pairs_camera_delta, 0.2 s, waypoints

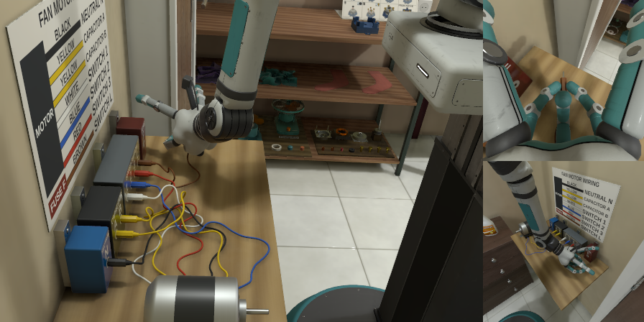R -143 -57 1038, -49 8 87, 69 64 33, 85, tips 0 -119 127, 112 -36 129, 8 9 145, 12 -17 93, -11 -4 145. Base. Camera 556, 7 -84 -53

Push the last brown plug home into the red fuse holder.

position x=+2 y=-3 z=-7 rotation rx=+0.0 ry=-0.3 rz=-0.3 grip=-15 thumb thumb_x=+0 thumb_y=+0 thumb_z=+0 index index_x=+0 index_y=+0 index_z=+0 middle middle_x=-8 middle_y=-7 middle_z=-6 ring ring_x=+1 ring_y=+0 ring_z=+1 little little_x=+9 little_y=+6 little_z=-5 | base forward=+1 left=+0 turn_left=+0.0
